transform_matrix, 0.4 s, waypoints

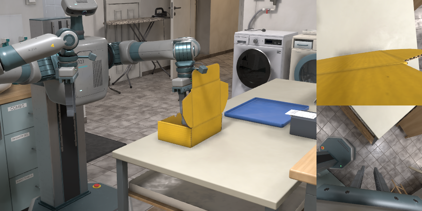R 411 -368 143, 0 0 -100, 64 -77 0, 35. L 711 -51 86, 11 0 -99, 1 -100 0, 49. Base. Camera 1522 -1306 570, -58 76 -28, 79 61 0
right matrix: 0.766 0.643 0.001 0.411 0.643 -0.766 -0.001 -0.368 0.000 0.002 -1.000 0.143; gripper: 0.035
left matrix: 0.994 0.009 0.112 0.711 0.009 -1.000 0.003 -0.051 0.112 -0.002 -0.994 0.086; gripper: 0.049
base: 0.000 0.000 0.000

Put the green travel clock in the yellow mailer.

right matrix: 0.766 0.643 0.000 0.411 0.643 -0.766 -0.003 -0.368 -0.002 0.002 -1.000 0.142
left matrix: 0.993 0.016 0.118 0.712 0.016 -1.000 -0.003 -0.051 0.117 0.005 -0.993 0.035; gripper: 0.030
base: 0.000 0.000 0.001
